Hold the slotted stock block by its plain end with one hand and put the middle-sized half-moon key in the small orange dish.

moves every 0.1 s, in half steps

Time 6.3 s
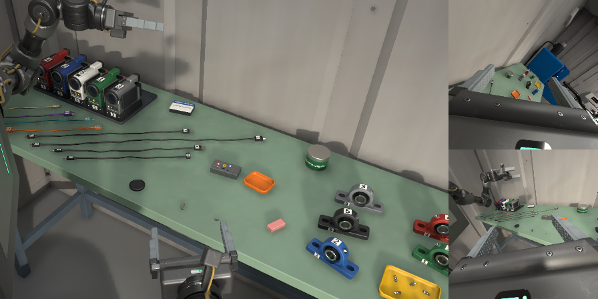C538 R493656385485507599599497516110e472694283 L466630533599507490493459409110e363675540

hold
hold
L505502497
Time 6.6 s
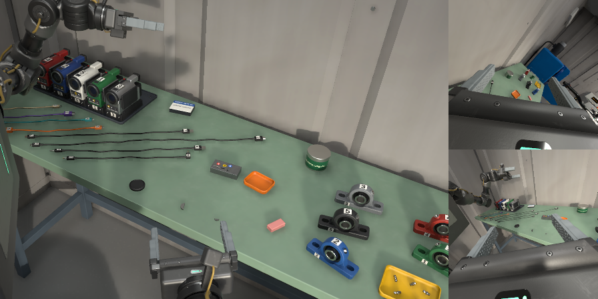C538 R493656385485507599599497516110e472694283 L466630533599507490493459409110e363675540

L512506494502502501500
L520512490502504501500
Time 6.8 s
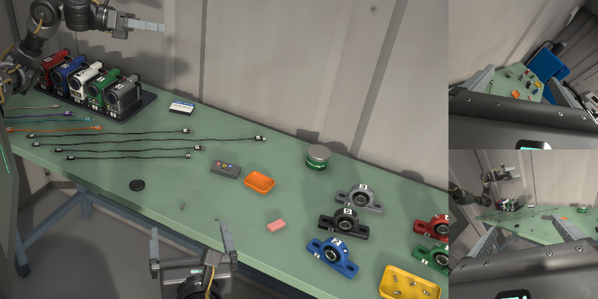C538 R493656385485507599599497516110e472694283 L467631532599507489493459409110e363675540

L527518485503506502500
L536524480502508504500
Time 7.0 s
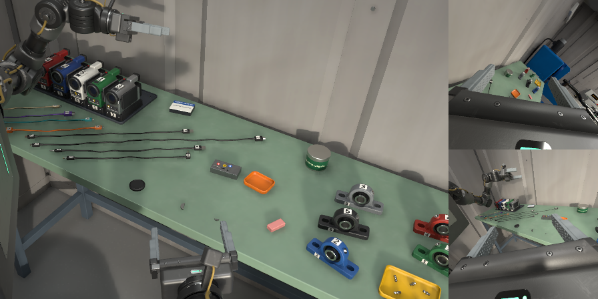C538 R493656385485507599599497516110e472694283 L470633530599508487491460409110e364675540

L542528475503510505500e528498504
L548534471505510506500
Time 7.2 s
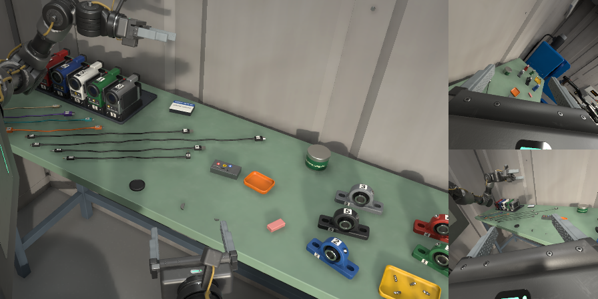C538 R493656385485507599599497516110e472694283 L473635528598510484489460409110e366675541

L551540467508510506500
L555546462508512506500
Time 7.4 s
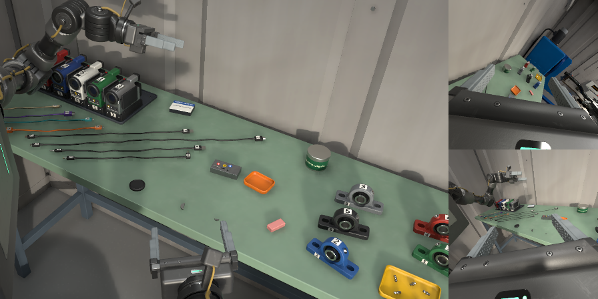C538 R493656385485507599599497516110e472694283 L479639525597513481487463408110e370675541

L558552459507512508500e530498503
L559558457508512509500e529492505
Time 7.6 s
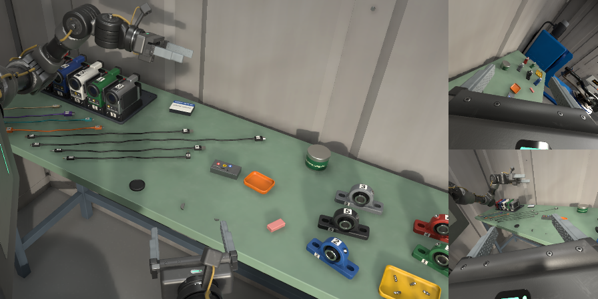C538 R493656385485507599599497516110e472694283 L486645520596517476483465408110e373675541

L557566453511514509500e530492503
L555570449513514510500e536492503
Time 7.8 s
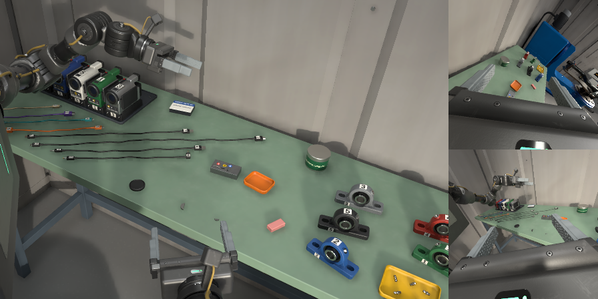C538 R493656385485507599599497516110e472694283 L491650516594519473480468407110e376674542

L554576451514512511500e536490503
L548580451514512511500e533488503
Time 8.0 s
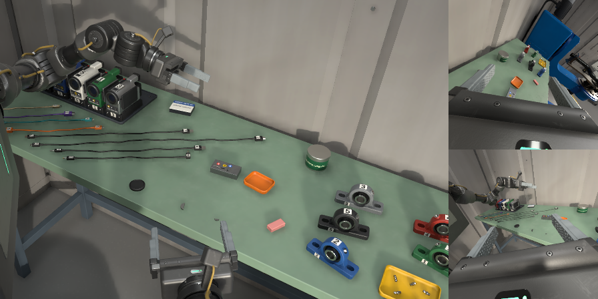C538 R493656385485507599599497516110e472694283 L498660510592526470477472407110e380673542

L540584455516512512500e530488503
L535586459517512511500e532488502
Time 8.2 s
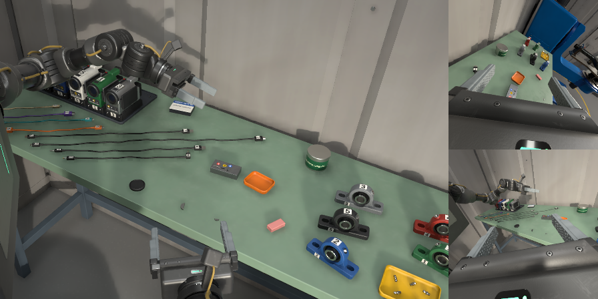C538 R493656385485507599599497516110e472694283 L501668505589531467474476406110e384672542

L530586462517510511500e529486502
L524588466519510512500e526486503
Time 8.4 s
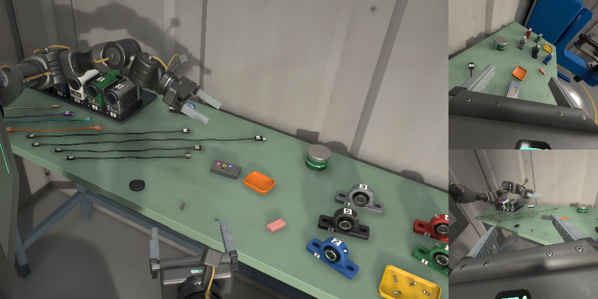C538 R493656385485507599599497516110e472694283 L505677501587536466471481406110e387671542

L517584472519508512500e526484503
L510580477519508512500e524486501
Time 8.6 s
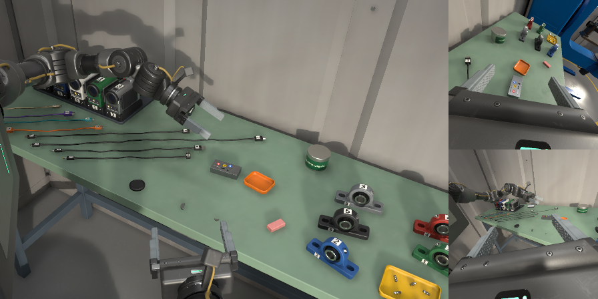C538 R493656385485507599599497516110e472694283 L506686499584542466469486406110e389669542

L505576484517508511500e519486502
L501570488517508508500e517488501
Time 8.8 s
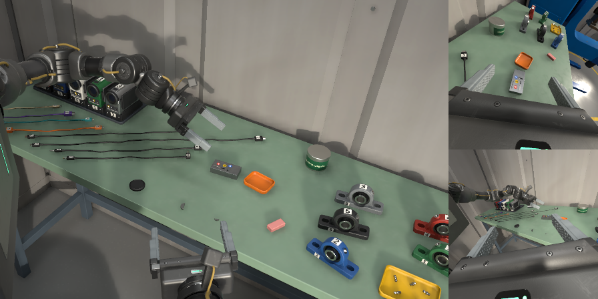C538 R493656385485507599599497516110e472694283 L507693497582547467467491406110e392668543

L501562493515506507500e514488501
L498554496514504508500e514490501
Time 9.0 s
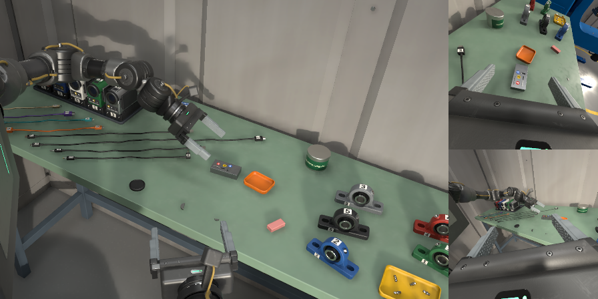C538 R493656385485507599599497516110e472694283 L507699496580551468465495406110e393667543

L497546498512504507500e512490501
L496536499509504505500e507492501
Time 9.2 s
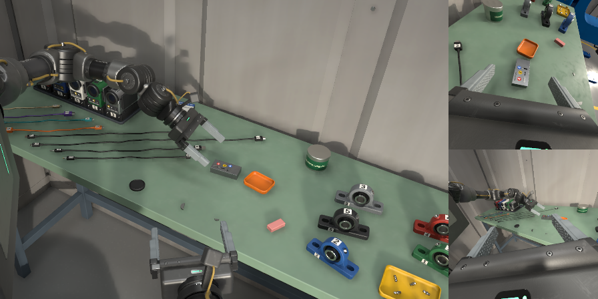C538 R493656385485507599599497516110e472694283 L507704496578554469464498407110e394666543

L497524500508502503500e504494501
L497516500e504496501
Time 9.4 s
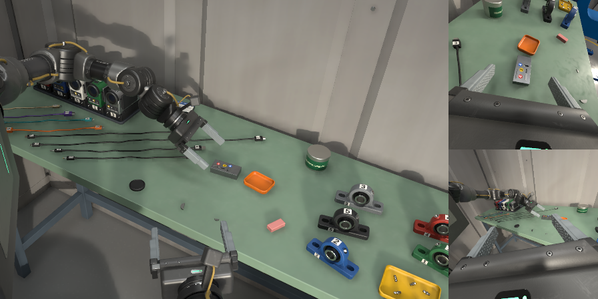C538 R493656385485507599599497516110e472693283 L506706496578555470463500407110e395665543

Le502498501
hold
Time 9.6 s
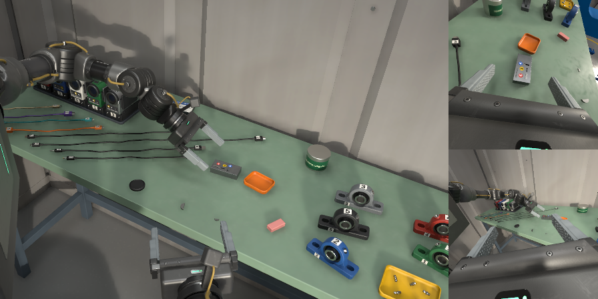C538 R493656385485507599599497516110e472694283 L506707496577555470463500407110e395665543

hold
hold
L517522491500500500460
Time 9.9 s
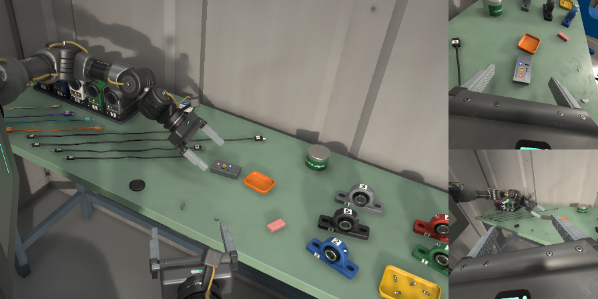C538 R493656385485507599599497516110e472694283 L506707496577555470463500407110e395665543

L536542483500500500460
L539546482499498502460
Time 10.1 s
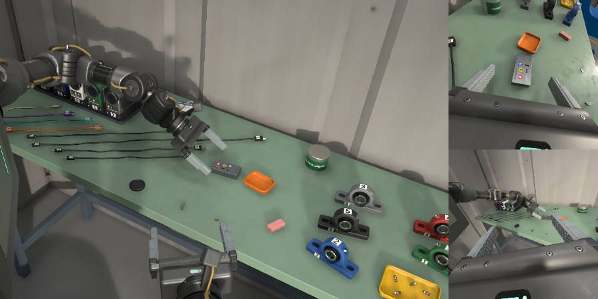C538 R493656385485507599599497516110e472694283 L509711495577555469463500407109e398668541

L529532489
L514514495500498500464
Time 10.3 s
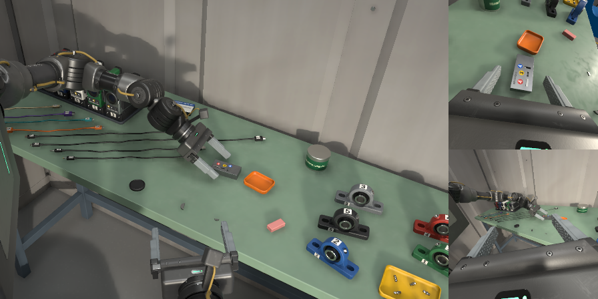C538 R493656385485507599599497516110e472694283 L513715493577556470464499407080e401671539

hold
hold
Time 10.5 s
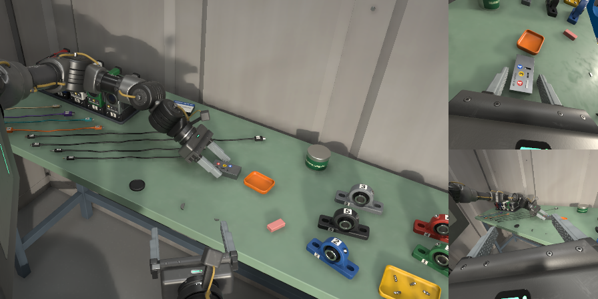C538 R493656385485507599599497516110e472694283 L513715493577556470464499407058e402671539

L500500500502500501460
L500500500502500501460
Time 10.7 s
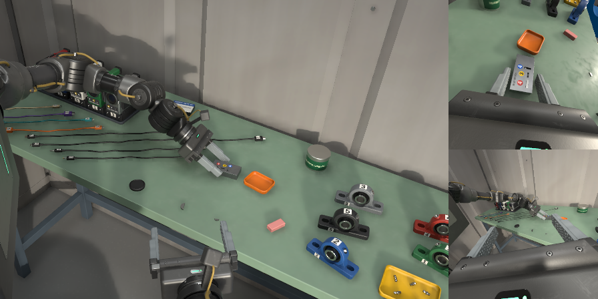C538 R493656385485507599599497516110e472694283 L513715493577556470464500407044e402671539

L500500500500500500460
L500500500500500500490
L500500500500500500490
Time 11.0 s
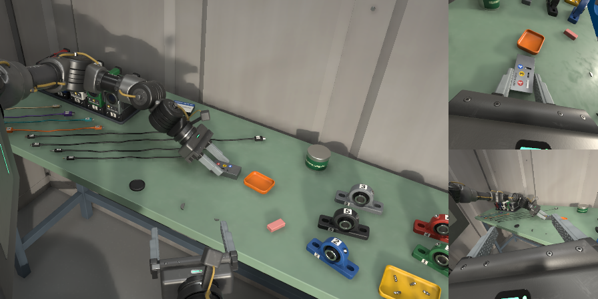C538 R493656385485507599599497516110e472694283 L513715493577556470464500407040e402671539

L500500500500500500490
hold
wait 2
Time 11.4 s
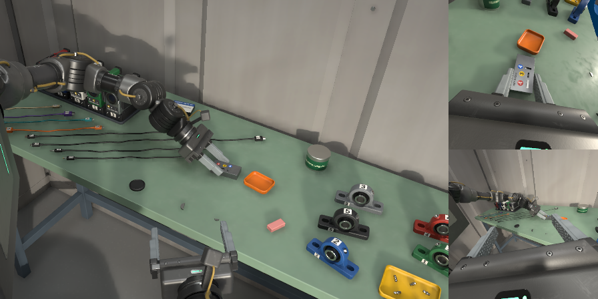C538 R493656385485507599599497516110e472694283 L513715493577556470464500407040e402671539

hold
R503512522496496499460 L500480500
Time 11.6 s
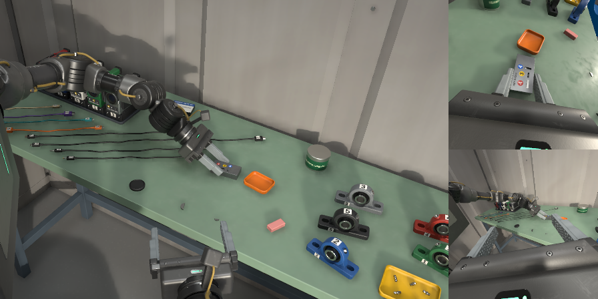C538 R493656385485507599599497516110e472694283 L513715493577557470464500407040e402671539

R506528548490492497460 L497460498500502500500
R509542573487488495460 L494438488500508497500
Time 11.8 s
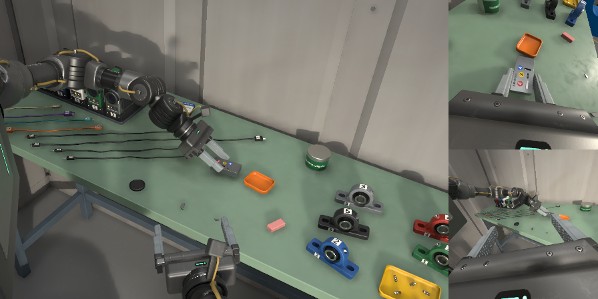C538 R494659389482510598598497518109e475693287 L513712493577557470464500407040e402669539

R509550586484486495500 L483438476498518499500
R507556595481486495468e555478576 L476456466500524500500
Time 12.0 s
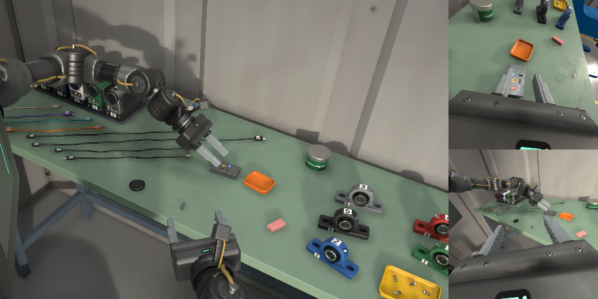C538 R495665400476517596597496525073e480692294 L511704490575556464457500410037e402666541

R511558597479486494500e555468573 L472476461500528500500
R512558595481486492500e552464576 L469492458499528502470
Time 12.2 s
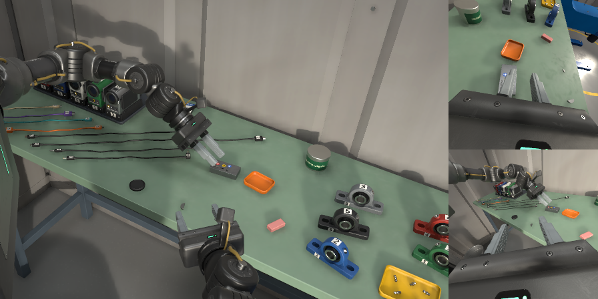C538 R496671410471524593595496531062e486689302 L508702486571556457449500414030e402664541

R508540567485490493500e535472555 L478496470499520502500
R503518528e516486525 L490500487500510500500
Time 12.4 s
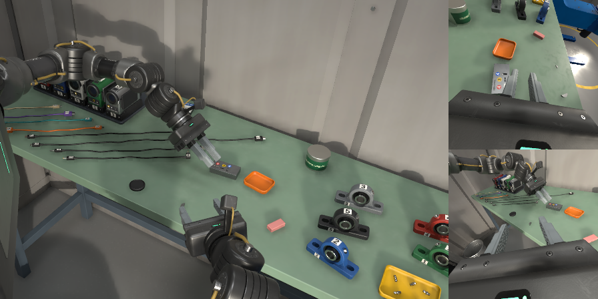C538 R497675416469529590594496534062e490686308 L506702483568556453443500418016e402664542

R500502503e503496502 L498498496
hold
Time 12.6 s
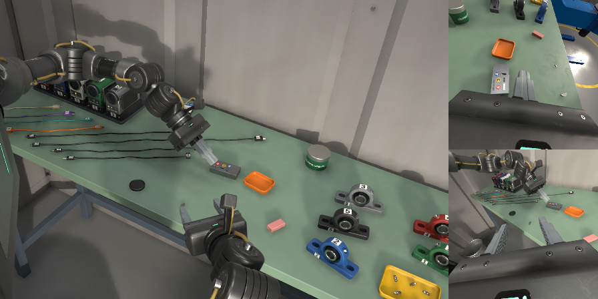C538 R497675416469529590594495534062e490686309 L506702483568556453443500418000e402664542

hold
hold
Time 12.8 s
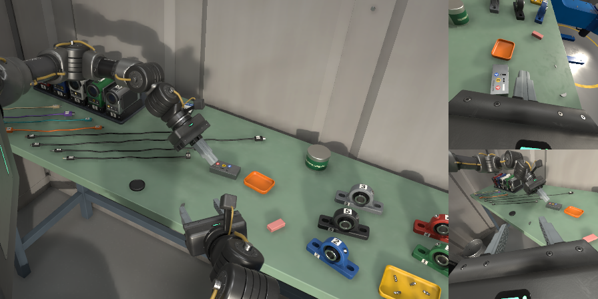C538 R497675416469529591594495534062e490686309 L506702483568556453443500418000e402664541

L499506514500494500540
L498510529500486500540
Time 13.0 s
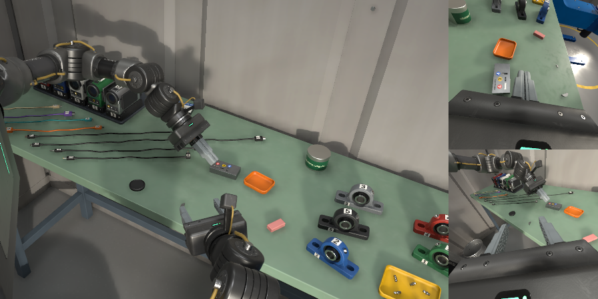C538 R497675416469529590594495534062e490686309 L506703485569556454445500417008e401664542

L497514546500478500540
L495518555500474500540
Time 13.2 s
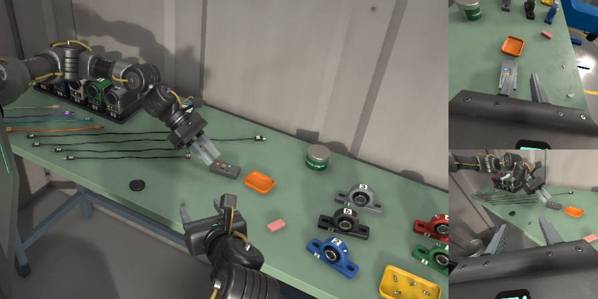C538 R497675416469529591594495534062e490686309 L506703488572556458450500413029e399664542

L496518550500476500539
L498512539500482500500
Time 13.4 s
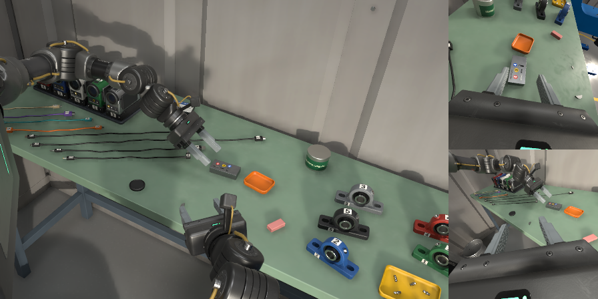C538 R497675416469529590594495534062e490686309 L505706495575556466459500409065e396664543

L498506522500488500500
hold
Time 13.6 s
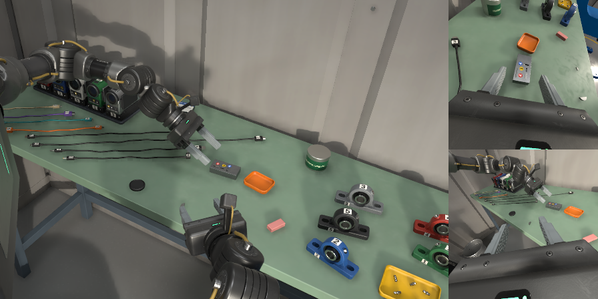C538 R497675416469529591594495533062e490686309 L505706497577556469462500407068e395665543

hold
hold
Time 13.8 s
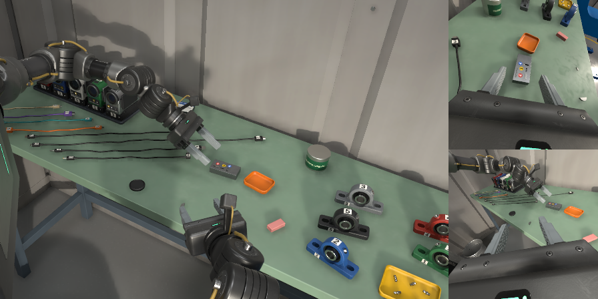C538 R497675416469529591594495533062e490686309 L505706496577556469463500407068e395665543

L515518494
L530534488501502498490
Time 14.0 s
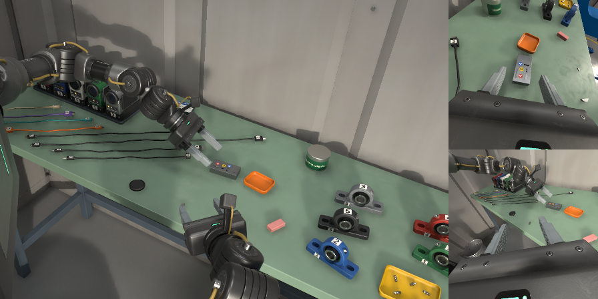C538 R497675416469529591594495533062e490686309 L506707496577556469462500407068e395665543

L535540484
L528530487
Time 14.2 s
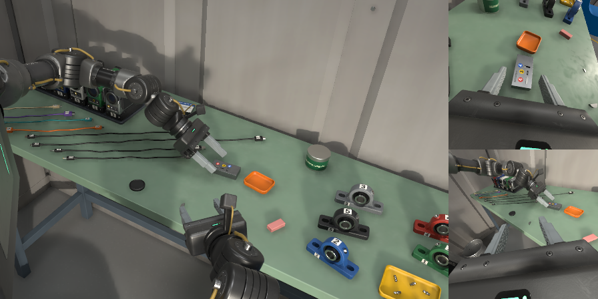C538 R497675416469529591594496533062e490686309 L511712494577556468462500408060e399669541

L520522490
L512514494
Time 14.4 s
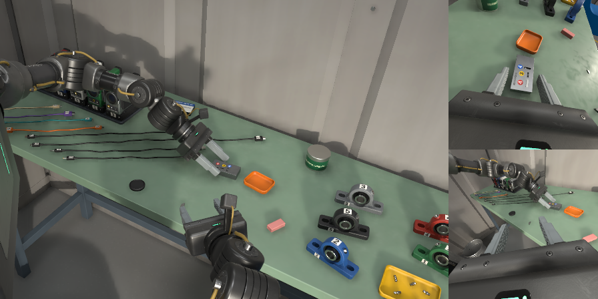C538 R497675416469529591594496533062e490686309 L512714493577556468462500408058e401670539

L505508497
hold
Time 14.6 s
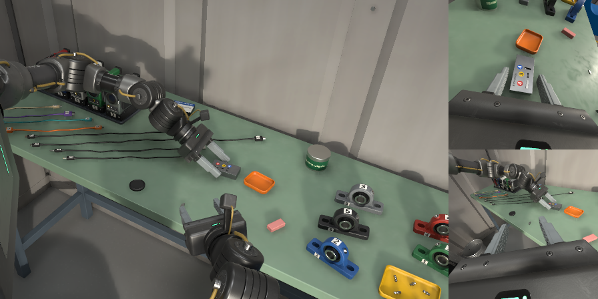C538 R497675416469529591594495533062e490686309 L513715493577556468462500408058e402671539

L500500500
L500498500498500499460
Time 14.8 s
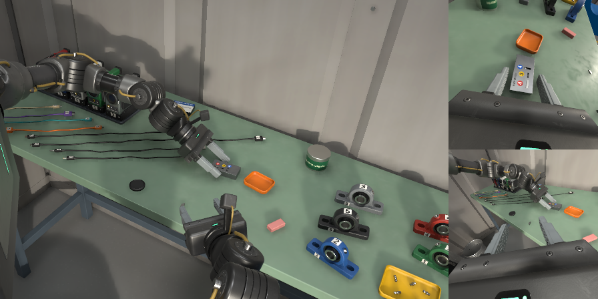C538 R497675416469529591594495534062e490686309 L513715493577556468462500408058e402671539

L500498500498500499460
L500500500500500500460
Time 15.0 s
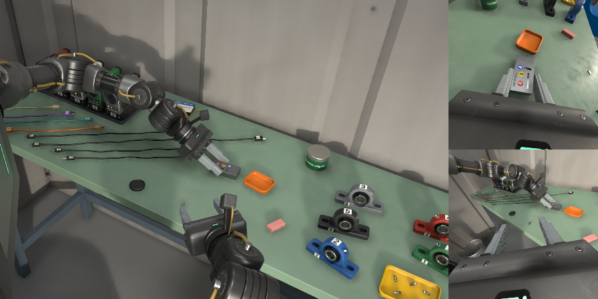C538 R497675416469529591594495534062e490686309 L513715493577555468462500408040e401671539

L500500500500500500460
hold
hold
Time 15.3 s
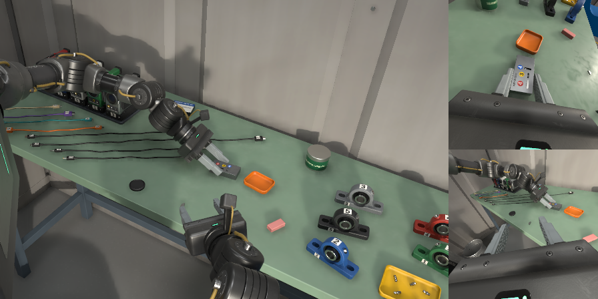C538 R497675416469529591594495533062e490686309 L513715493577555468462500408040e401671539

R502510517496496499500 L498474499
R504522536492494497500 L497448495500504500500
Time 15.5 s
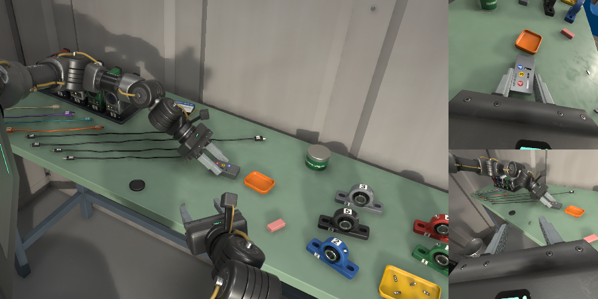C538 R497676418468531589594496535062e491685310 L513712493577556468462500408040e401671539

R507532556490492497500e526472545 L487428477501514498500
R508538565488490496500e529462553 L472436458500528500500
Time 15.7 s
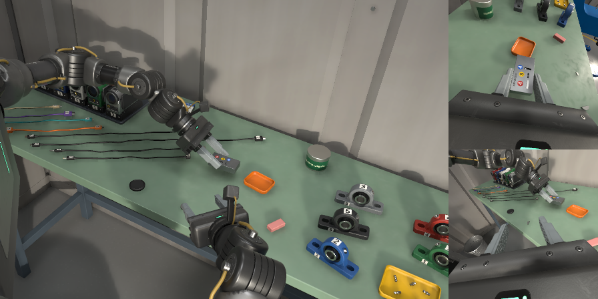C538 R498679423466534588593496537062e493683315 L512708492575556465458500409040e402667540

R507542569485488496500 L462454445498536499500
R507542572484488495500 L460476444498538499500
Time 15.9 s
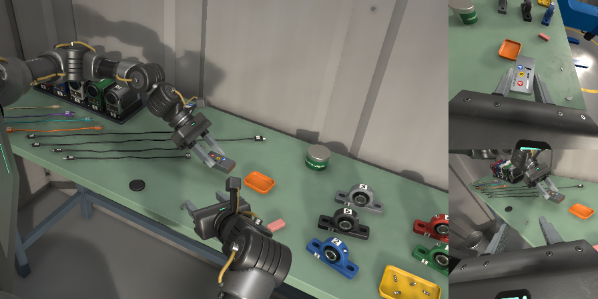C538 R499684431462539584590497543062e496679321 L507702485569556454445500417040e402664541

R509542573484490495500 L459492442498540499500
R509542573487490495500 L459492442498540499500
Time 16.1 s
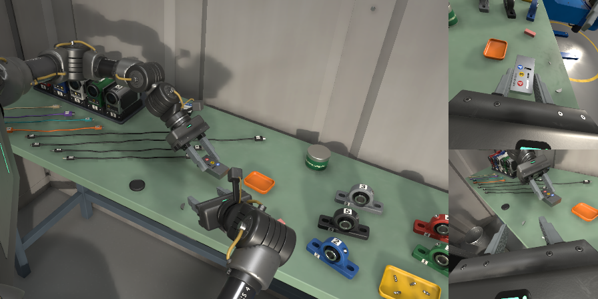C538 R500688439459544580589498546062e499675330 L503702479562556445434500425040e402664541

R510542569487490495500e516448581 L459494442498540499500
R510540566487490495500 L459492442498538499500
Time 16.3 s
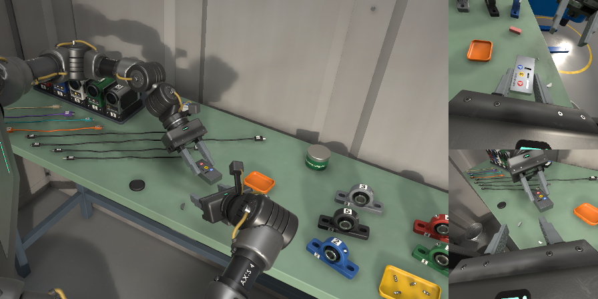C538 R501693446457549576587499550062e500671339 L499701473554556437424500435040e403663541

R510532556487492495500 L464494452498532499500
R506526545491494495500 L471494465498524499500
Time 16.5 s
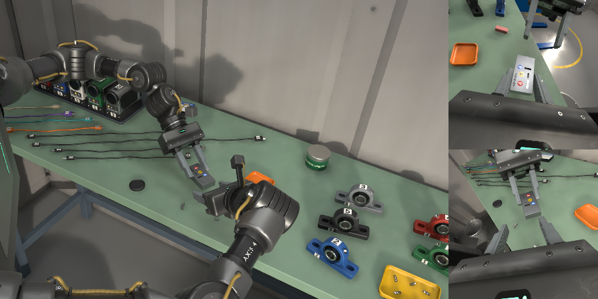C538 R502696452455552572585500553062e501665347 L495701469547555431418500443040e404663541

R503514525495496496500 L483496479498514499500
L495496491500506500500
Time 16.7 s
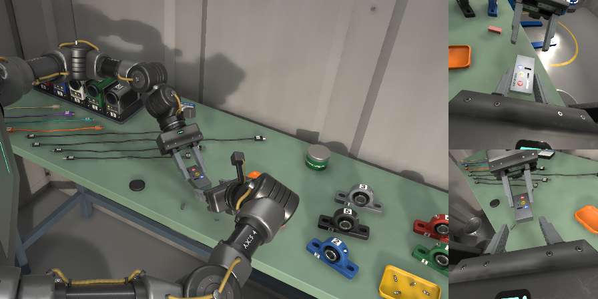C538 R502697454455554571584500554062e500663352 L494701467544555429416500446040e405663541

hold
hold
